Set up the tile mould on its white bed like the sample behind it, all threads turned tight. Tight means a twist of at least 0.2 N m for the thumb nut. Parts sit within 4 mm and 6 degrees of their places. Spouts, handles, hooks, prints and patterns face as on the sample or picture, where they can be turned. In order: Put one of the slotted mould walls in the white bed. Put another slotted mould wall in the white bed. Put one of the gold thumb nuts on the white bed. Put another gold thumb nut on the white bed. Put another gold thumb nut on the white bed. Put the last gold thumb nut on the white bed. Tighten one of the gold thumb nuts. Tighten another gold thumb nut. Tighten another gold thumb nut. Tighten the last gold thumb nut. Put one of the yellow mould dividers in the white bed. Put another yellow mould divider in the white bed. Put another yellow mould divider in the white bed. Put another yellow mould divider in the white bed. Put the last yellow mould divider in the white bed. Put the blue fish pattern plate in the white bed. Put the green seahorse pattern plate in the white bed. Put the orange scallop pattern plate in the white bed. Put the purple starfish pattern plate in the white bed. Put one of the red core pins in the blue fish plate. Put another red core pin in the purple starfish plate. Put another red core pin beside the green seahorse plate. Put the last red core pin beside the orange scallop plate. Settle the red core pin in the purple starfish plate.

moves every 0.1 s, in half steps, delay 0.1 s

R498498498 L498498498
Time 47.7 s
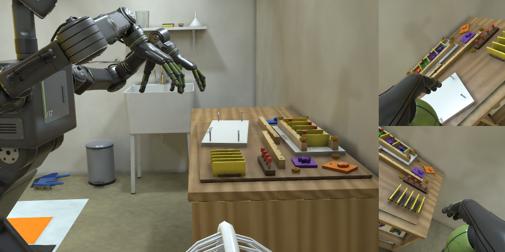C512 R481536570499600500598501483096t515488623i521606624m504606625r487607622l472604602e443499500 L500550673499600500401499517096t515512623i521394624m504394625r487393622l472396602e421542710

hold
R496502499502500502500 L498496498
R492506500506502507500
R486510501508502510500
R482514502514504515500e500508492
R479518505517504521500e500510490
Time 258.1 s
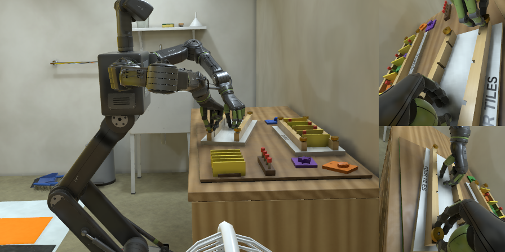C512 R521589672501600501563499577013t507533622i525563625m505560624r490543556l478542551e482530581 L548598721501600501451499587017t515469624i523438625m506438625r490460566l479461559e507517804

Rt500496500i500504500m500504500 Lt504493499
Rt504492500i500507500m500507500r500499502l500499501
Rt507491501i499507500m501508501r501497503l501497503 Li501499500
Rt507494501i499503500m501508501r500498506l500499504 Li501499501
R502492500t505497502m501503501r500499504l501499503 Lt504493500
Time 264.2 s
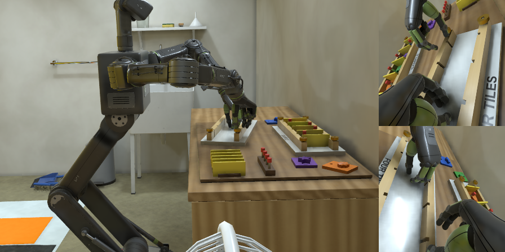C512 R554588675500600500566500575036t518520625i524570625m506571625r490540566l479539559e498527594 L548598721501600501451500587015t515468624i524438625m506438625r490460566l479461559e507517804

R482500449t498501500
R459500464t499498500
R448502489t501495501
R460502521t504493501
R484500549t506497501
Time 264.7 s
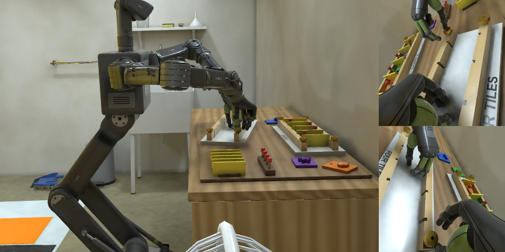C512 R550588666500600500566500575032t510524624i524570625m506571625r490540566l479539559e491528587 L548598721501600501451499587017t515469624i524438625m506438625r490460566l479461559e507517804

R520498553t504500500
R545498543t503505500e544492541
R552498513t499508499 Lt504495500
R543500482t496508499
R513502456t497504499
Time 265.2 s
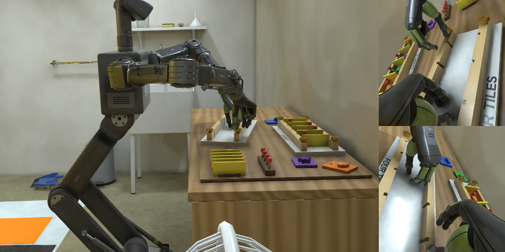C512 R554588675500600500566500575036t518520625i524570625m506571625r490540566l479539559e498527594 L548598721501600501451500587015t515468624i524438625m506438625r490460566l479461559e507517804

R482500447t498501500
R459500462
R449500485t501494501
R460500497 Lt503495499
R481498498t505497501 Lt503495499
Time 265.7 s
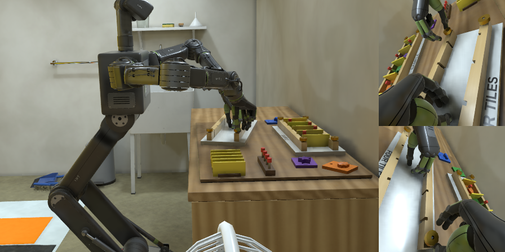C512 R550588666500600500566500575032t511524624i524570625m506571625r490540566l479539559e490529587 L548597721501600501451499587017t515470625i524438625m506438625r490460566l479461559e507517804

R495500497t501500500
Rt500501500
hold
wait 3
R502500502
hold
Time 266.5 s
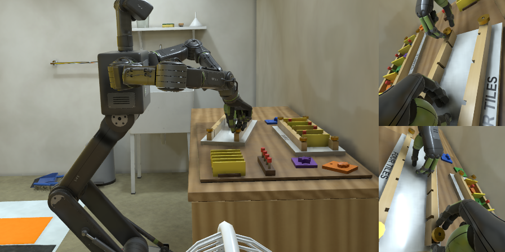C512 R547588665500600500566500575033t515522624i524570625m506571625r490540566l479539559e489529586 L548598721501600501451499587016t515469624i524438625m506438625r490460566l479461559e507517804

hold
hold
R502498526
R506498552502500500500e538490532
R525498556
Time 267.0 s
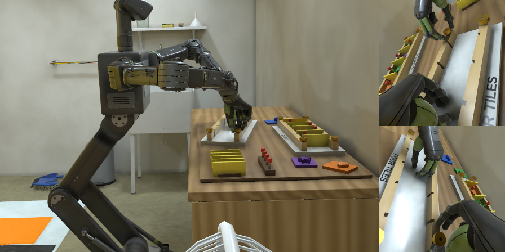C512 R547588669500600500566500575035t515521625i524570625m506571625r490540566l479539559e490529587 L548598721501600502451499587016t514469624i524438625m506438625r490460566l479461559e507517804

R546498541t500505499
R553498509t498507499
R542500476 Lt504496500
R510502455t499501500
R482500447t500499500
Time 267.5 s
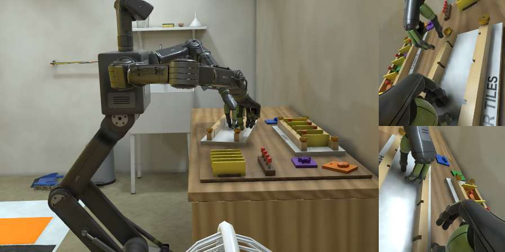C512 R557588673500600501566499575032t515524624i524570625m506571625r490540566l479539559e498528594 L548598721501600501451499587016t516469624i524438625m506438625r490460566l479461559e507517804

R459498464
R448500489t501495501
R460502521t504494501 Lt503495499
R484500549t507497501e525494521 Lt503495499
R519500555t506502500e543492537
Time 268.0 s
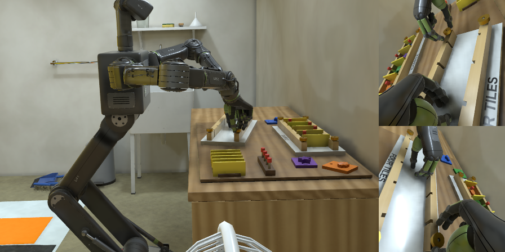C512 R547588669500600501566499575038t513518625i524570625m506571625r490540566l479539559e491529587 L548597721501600502451499587017t514470625i524438625m506438625r490460566l479461559e507517804

R545498543t503506500e544494541
R552500511t500509499
R541500481t497507499
R511500457t497502500
R482500447
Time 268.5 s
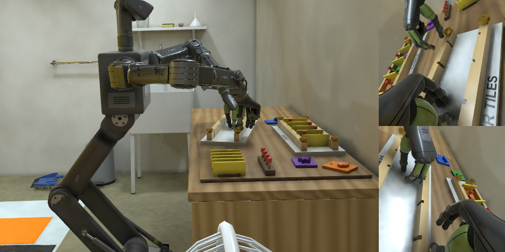C512 R557588673500600501566499575032t517524624i524570625m506571625r490540566l479539559e498528594 L548598721501600501451499587016t516469624i524438625m506438625r490460566l479461559e507517804

R459500462
R448502489t500494501
R460502523t503493501
R484500549t506497500e525490521
R519498555t506501500 Lt503494500
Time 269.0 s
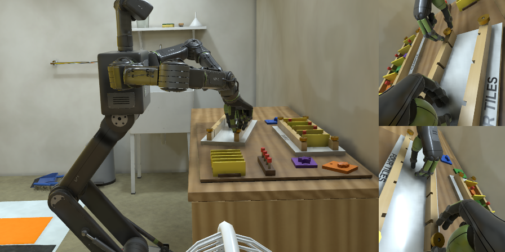C512 R547589669500600501566499575038t513518625i524570625m506571625r490540566l479539559e491529587 L548598721501600502451499587017t514470624i524438625m506438625r490460566l479461559e507517804

R545498545t504506499
R552500513t500509499 Lt504495500
R543500480t497508499
R511500457t497503500
R482498449t498501500
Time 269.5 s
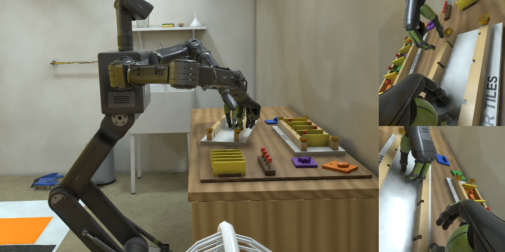C512 R557588673500600501566499575033t517523624i524570625m506571625r490540566l479539559e498528594 L548597721501600501451499587016t516468625i524438625m506438625r490460566l479461559e507516804

R459500464
R448502489t500494501
R460502523t503493502
R484502549t506496501e525494521
R519500555t507501500e544488539
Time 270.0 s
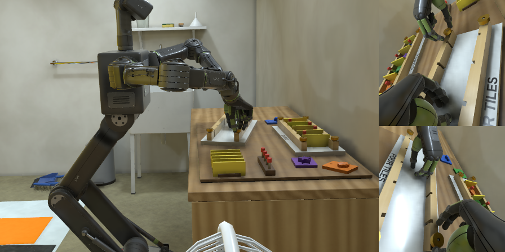C512 R548588669500600501566499575038t512518625i524570625m506571625r490540566l479539559e491529587 L548597721501600502451499587017t514470625i524438625m506438625r490460566l479461559e508516804

R545498545t504505500e544492541 Lt504495499
R553498515t500510499e529502528
R543498482t496510499 Lt504496499
R511500457t497504499
R482500447t498501500
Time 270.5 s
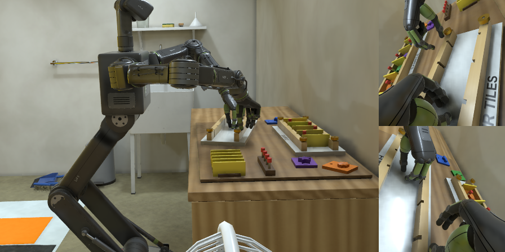C512 R557588673500600501566499575033t517523624i524570625m506571625r490540566l479539559e498528594 L548598721501600501451499587016t516468624i524438625m506438625r490460566l479461559e507517804

R459500464
R447502485t500495501
R458504495t503489502
R472508496t507497502i500495500m500494500
Rt504500500i500496500m500497500
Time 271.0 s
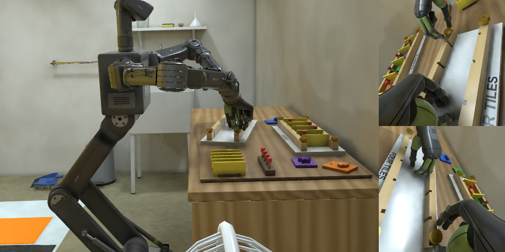C512 R547589666500600501566499575032t514523624i524570625m506570625r490540566l479539559e489529586 L548598721501600501451499587016t515469624i524438625m506438625r490460566l479461559e507517804

Rt502512498m500496499r500501499l500501499
Rt500504500i500497500m500496500r500500501l500501500
Ri500496500m500496500r500500501 Lt503495500
Rt500496501m500496501r500500501l500500501
Rt500503499i500499499m500498499
Rt502519494i499493498m500492497r500500498l500500498 Lt503495500
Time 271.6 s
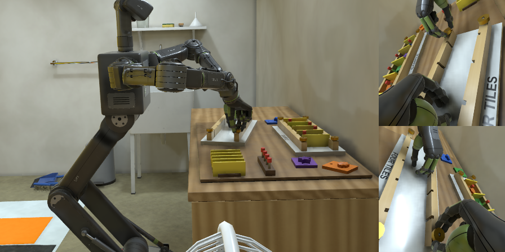C512 R547589666500600501566499575023t515527625i524564625m506564626r490540566l479539560e488529586 L548598721501600501451499587016t515469624i524438625m506438625r490460566l479461559e507517804

Rt503533487i498486495m499486493r500500497
Rt504537484i497482494m499483492l501500497
Rr500500497l501501497
Rt505535484i497481493m499483492r500500497
Rr500500497l500500498
